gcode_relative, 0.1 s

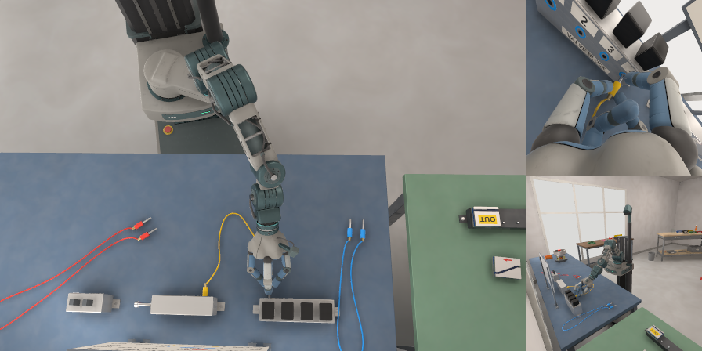R 740 212 44, 77 -13 -62, -17 -99 0, 9, tips 0 -16 159, 37 0 158, 0 12 157, 24 0 99. Base. Camera 833 244 1292, -31 0 -95, 16 99 -5

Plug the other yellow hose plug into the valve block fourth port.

G91 G1 X-1.8 Y0.4 Z-1.3 A0.0 B0.0 C0.0 S0.0
